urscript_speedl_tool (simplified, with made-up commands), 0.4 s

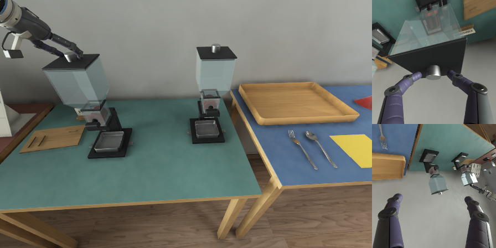R 420 149 254, -60 46 66, -80 -31 -51, 126, tips 0 -74 146, 0 74 147. L -361 166 512, 14 75 64, -98 0 21, 52, tips 0 35 146, 0 -34 146. Base. Camera 589, 0 66 75, 100 0 0

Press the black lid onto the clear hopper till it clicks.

right: speedl(in_tool([0.000, 0.001, -0.001, 0.00, 0.00, 0.00]), a=5)
right: rq_move(0)
right: set_thumb([0.000, 0.000, 0.000])
right: set_index([0.000, 0.000, 0.000])
left: speedl(in_tool([0.016, 0.064, -0.163, 0.00, 0.00, 0.00]), a=5)
left: rq_move(130)
left: set_thumb([0.000, 0.000, 0.000])
left: set_index([0.000, 0.002, 0.000])
set_base([0.000, 0.000, 0.000])
